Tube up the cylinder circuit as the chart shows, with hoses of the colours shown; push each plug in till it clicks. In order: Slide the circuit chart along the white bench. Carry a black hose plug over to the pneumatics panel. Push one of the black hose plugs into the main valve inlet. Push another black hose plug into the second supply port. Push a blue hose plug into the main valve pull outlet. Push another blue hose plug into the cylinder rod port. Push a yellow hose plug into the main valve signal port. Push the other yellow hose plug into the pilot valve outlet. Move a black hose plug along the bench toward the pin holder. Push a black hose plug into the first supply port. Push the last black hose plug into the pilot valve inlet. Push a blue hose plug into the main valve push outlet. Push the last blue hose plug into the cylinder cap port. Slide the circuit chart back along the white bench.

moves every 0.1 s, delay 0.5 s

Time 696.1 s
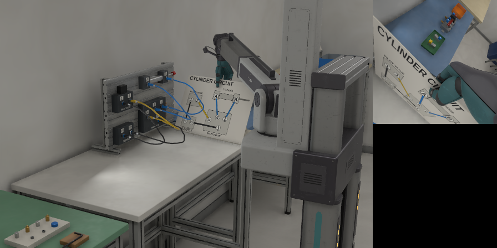C516 R541640936475589461546547576000t516543621i521555621m504553623r487551619l473552606e549588909

R536498479499493500500
R536498479499493499500
R534499478500491499500r500499500l500502500
R532499477500489499500
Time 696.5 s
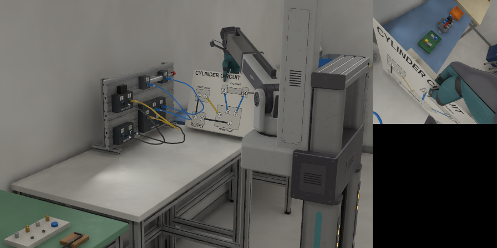C516 R551632931477589459542546578000t516543622i520554621m504553622r488550618l473558607e556580905

R527499479499487499500
R520499481499486500500i498482492m501490495r501497499l500502500
R514499483500486500500
R510498485500487499500
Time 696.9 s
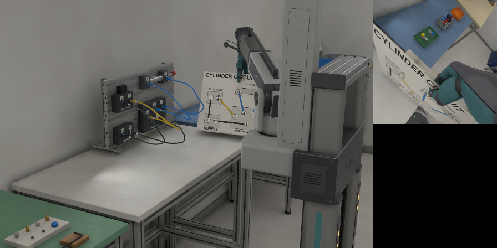C516 R568632921482589457534546582000t516542622i522553621m504553622r488551618l473560607e571580895

R506498487499487499500
R503499487499486500500
R500500487500486500500
R497499487500487499500
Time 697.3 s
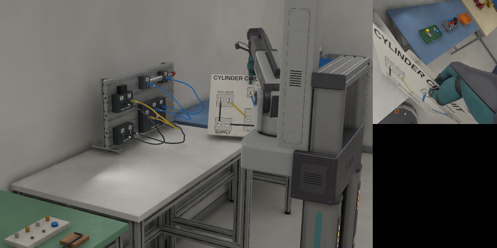C516 R580632912491589455517546587000t516542622i521554621m503553622r488551619l473562607e582581886

R493499487499487499500
R490500487499486500500t503532480i501480491
R488500487499486500500
R485499487500487500500
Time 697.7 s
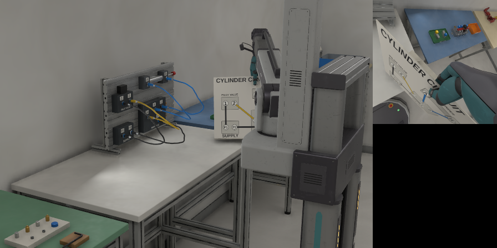C516 R583632906500589454498546589000t515543622i519554621m503552622r488550619l473563607e586581881

R482499487500487500500
R481500486500486500500
R480500486499486500500
R479499487499487500500
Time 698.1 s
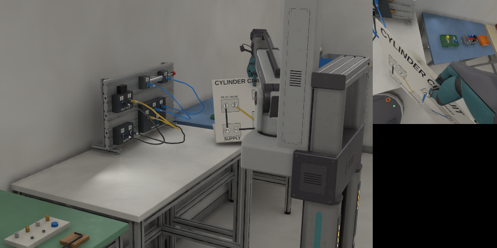C516 R581632900511588455480547586000t515543622i519554621m503553622r488550619l473563607e585581876

R477499487500487500500i500480491r500499500
R477500487500487500500
R476500487500486500500
R475500486500486500500
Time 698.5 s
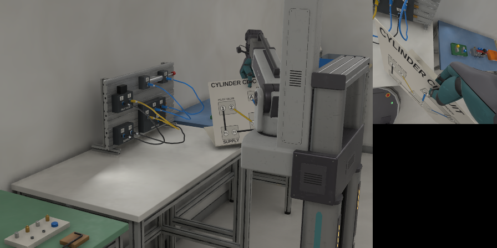C516 R574632894520589458462546580000t515543622i519554621m503553622r488550619l473563607e579581871

R473501486499487500500
R472501486499487500500i498481491r500497499
R471501486500486500500
R470501485500487500500
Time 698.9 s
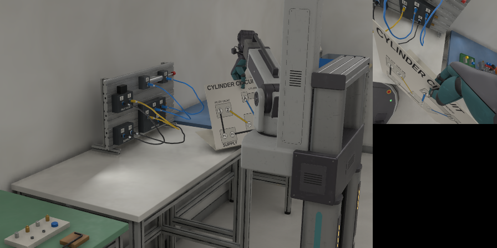C516 R565632888528589463447546571000t515542622i521554621m503553622r488551619l473563607e572582866

R472501486500488500500
R474501488500488500500
R476501489500489500500
R478502489499491500500
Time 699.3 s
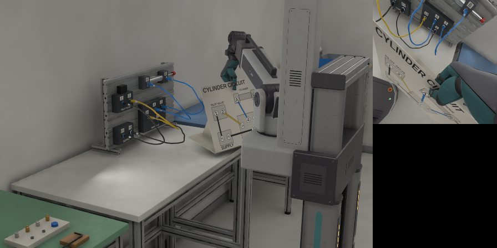C516 R553633882536588469433547558000t515542622i521554621m503553622r488551619l473563607e563582861

R481502490499492500500
R484502492500493500500
R487502493500494500500
R489501494500495500500
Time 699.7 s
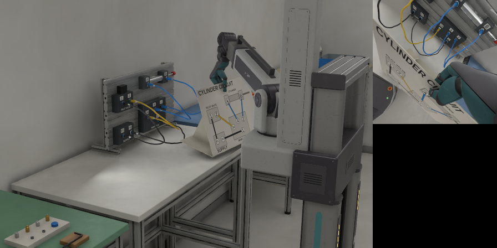C516 R542634876541588477423547544000t515543622i521554621m503553622r488551619l473563607e553583856

R493500497
Rt502532481i499480491m502489494r500497499
hold
hold
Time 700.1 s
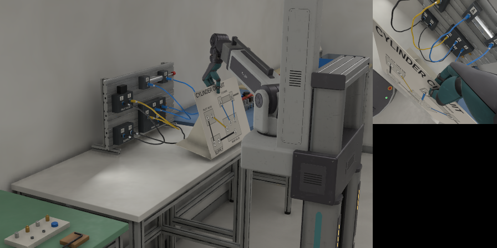C516 R534635872544588482419547534000t515543622i521554621m503553622r488551619l473563607e546584853

hold
hold
R499500501m500490495
hold
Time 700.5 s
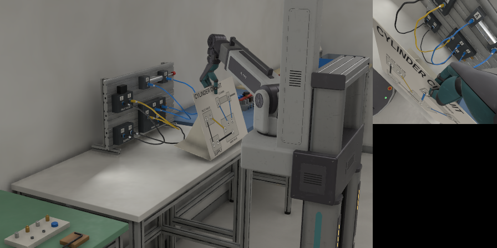C516 R532635871544588484418547531000t515543622i520554621m504553622r487551620l473563607e544585852

hold
hold
hold
hold
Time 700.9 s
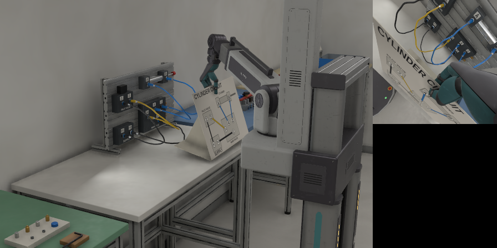C516 R532635871544588483418547532000t515542622i520554621m505553622r487550619l473563607e544585852

hold
R499504500499500501500
R498508500498500501500
R495509502498500501500
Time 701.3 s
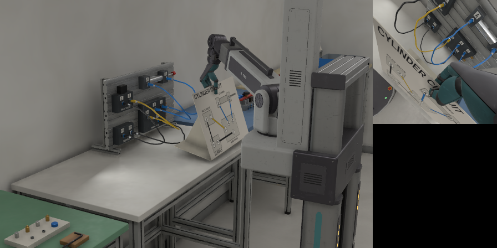C516 R532635871544588483418547532000t515542622i520554621m505553622r487550619l473563607e544585852

R491508505498500501500
R486507507
R482507509
R481505509
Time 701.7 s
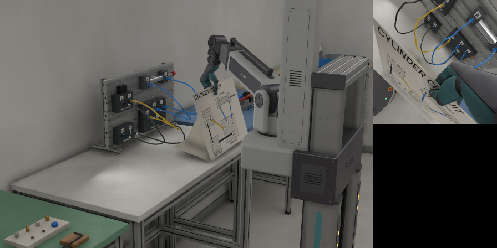C516 R532637871543588482417547531000t515542622i520554621m505553622r487550619l473563607e544585852

R480502509
R480500510
R479499510
R480499509
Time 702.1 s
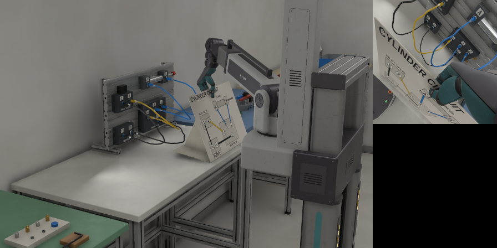C516 R528640873542588480417547530000t515542622i520554621m505553622r487550619l473563607e542589855

R480499509
R480499509
R480499510
R480499510t502531481i499479490r501496498
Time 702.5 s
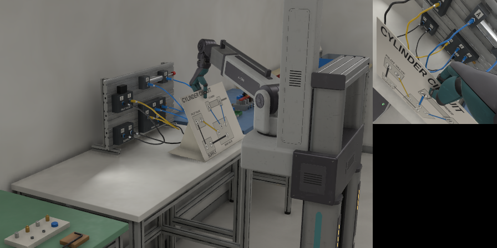C516 R519641877543588480417547530000t515543622i520554621m505553623r487550619l473563607e534589860

R479499510
R480499509
R482499508
R483500508500500501500i498480491r501497499
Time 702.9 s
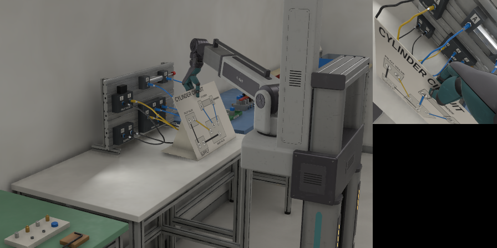C516 R511641881543588480417547530000t515543622i520554621m505553623r487551620l473563607e526589864

R485501507
R487503506
R489505505
R491505505
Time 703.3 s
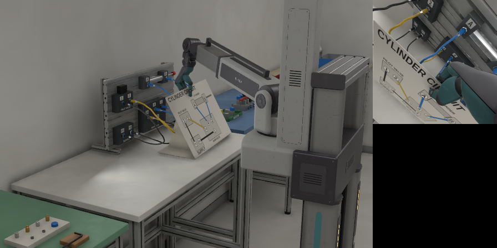C516 R502641885543588480417547530000t515542622i522554621m505553622r487551619l473563607e519589869

R493503504t502531482r501495498
R495502503
hold
hold
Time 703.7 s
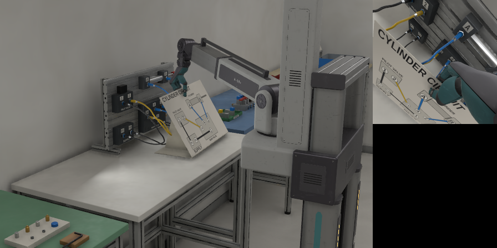C516 R496643888542588480417547530000t515542622i521554621m505553623r488551620l473563607e513589872

hold
hold
hold
hold
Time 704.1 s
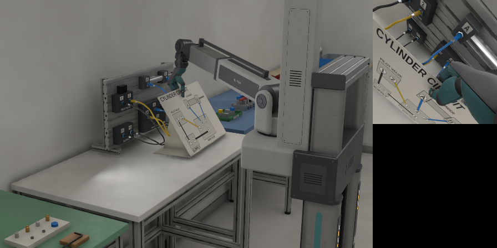C516 R494643889542588480417546530000t515542622i520553621m505552622r488551620l473563607e510590874

R499500501501501502500
R498497501502501504500
R498494500503501504500
R498492500503502504500
R497494500503502505500
R497497501503502505500
R497498502502502505500
R497498502502501505500
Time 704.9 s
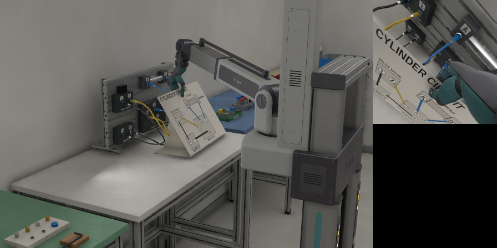C516 R494643889540590481415544531000t515542622i520553621m505552623r488551620l473563607e512590873

R497498501502501504500
R497498501502501503500
hold
hold
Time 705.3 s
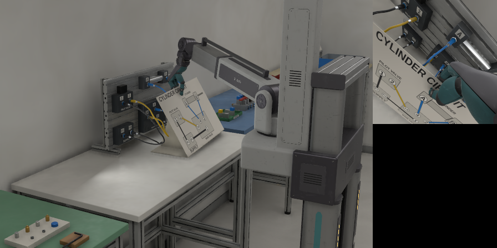C516 R493641890534593485414537535000t515542622i520553621m505552623r488551620l473563607e514589870

R499500500500501501500
hold
hold
hold
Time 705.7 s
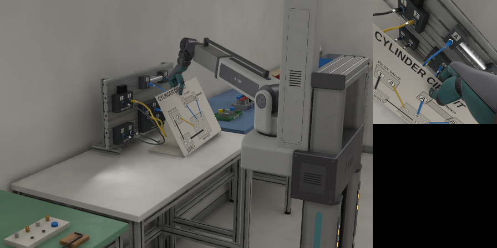C516 R492640890528595487412531537000t515542622i520553621m505552623r488552620l473563607e516589869

hold
hold
R499501502
R499504503498500500500
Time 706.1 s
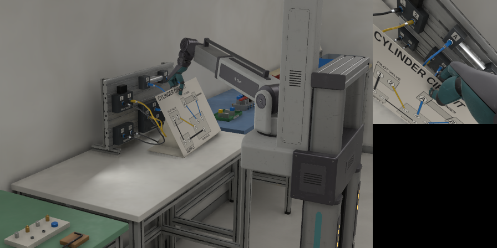C516 R492641890528595487412530537000t515542622i520553621m505552623r488552620l473563607e516589869

R500506503497500500500
R500505503497500499500
R499504502497500497500
R498502502498500497500
R499501501498500497500
R499500501498500497500t503531482r501494497
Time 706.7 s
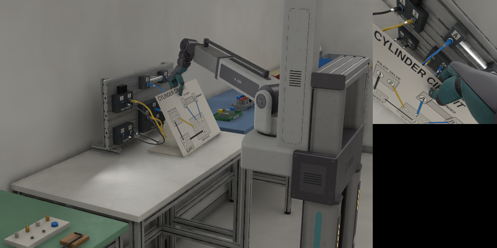C516 R492642891528595485412532536000t515542622i520553621m505552623r488552620l473563607e516590870

hold
hold
hold
R499500500500500499500t501517492i500490496m500495497r500497499
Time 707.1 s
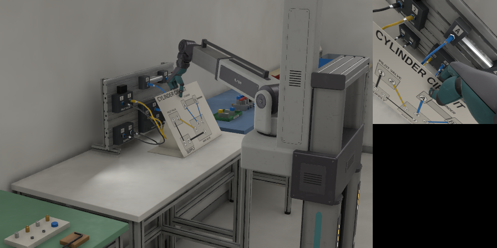C516 R492644892532593481414537535000t515542622i520554621m505552623r488552620l473563607e514591874

Rt499500500i500499500m500499500r500500501
Rt500499500i500501500m500501500r500501500l500501500
hold
Rt500500499i500501500m500501499r500501499l500502500
Rt500500499m500501499r500502500l500502500
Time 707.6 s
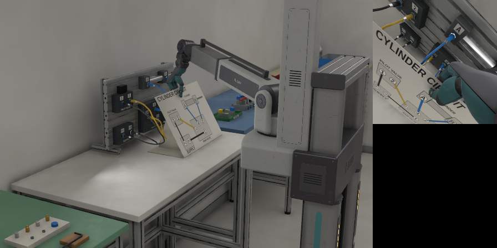C516 R492644892534592480414539534000t515542622i520553621m505552623r488551619l473563607e513591875

Rt500496499i499505501m500505500r500505500l500505500
Rt500491500i500508502m500508501r500510500l500507500
Rt500489500i500511502m499511501r500507499l500512500
Rt500489500i501511501m499512500r500510500l500512499
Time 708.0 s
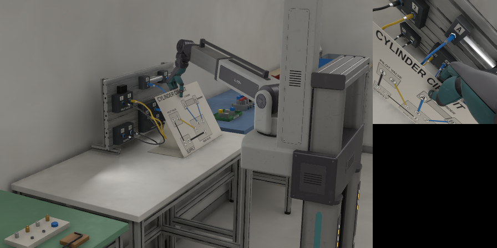C516 R492644892535592480415540534000t515539623i521555621m505554623r488552620l473564607e512591875

Rt500490500i500511500m499512500r500509500l500512498
Rt500491500i500509500m499510500r500511500l500509498
Ri500505500r500509500
Rr500506500l500502500
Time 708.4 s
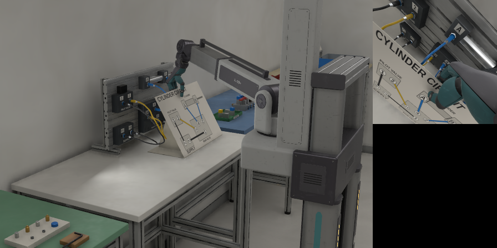C516 R492644892535592480415540534012t515534622i520561622m505560623r488560620l473570607e512591875

Rl500499500
Rl500498501
Rl500498501
Rl500498501
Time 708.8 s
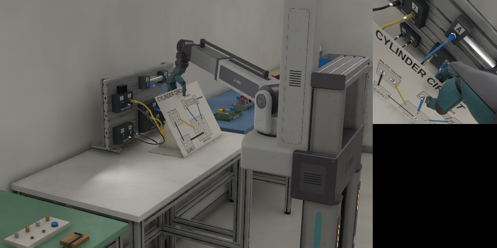C516 R492644892535592480415540534037t515522622i521574623m504574623r488571619l472584606e512591875

Rl500497501
Rl500497501
Rl500497501
R498496502l500497501
R494488503
